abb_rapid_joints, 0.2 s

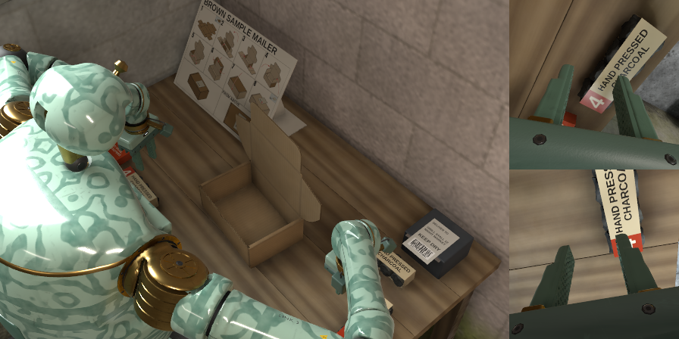R joints 71 65 -83 113 101 -94 77, 418 -323 109, 2 -1 -100, -1 -100 1, 42. L joints 66 75 -84 131 96 -92 10, 330 309 110, 1 -1 -100, -97 -25 0, 40. Torso joints 344. Base. Camera -156 -729 1283, 42 52 -74, 75 -66 -4
T_ROB_R: MoveAbsJ [71.0,65.3,-82.8,112.6,101.0,-94.2,77.1], vmax, fine, tool0;
T_ROB_R: g_MoveTo 41.8;
T_ROB_L: MoveAbsJ [66.3,74.5,-84.1,130.8,95.8,-92.0,10.1], vmax, fine, tool0;
T_ROB_L: g_MoveTo 39.9;
Set_torso [343.6];
Set_base [0.0,0.0,0.0];

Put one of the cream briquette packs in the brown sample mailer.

T_ROB_R: MoveAbsJ [69.7,68.7,-81.9,109.9,102.1,-92.5,69.3], vmax, fine, tool0;
T_ROB_L: MoveAbsJ [63.3,81.7,-84.2,132.4,93.5,-87.6,-9.7], vmax, fine, tool0;
Set_base [0.0,-0.1,0.0];
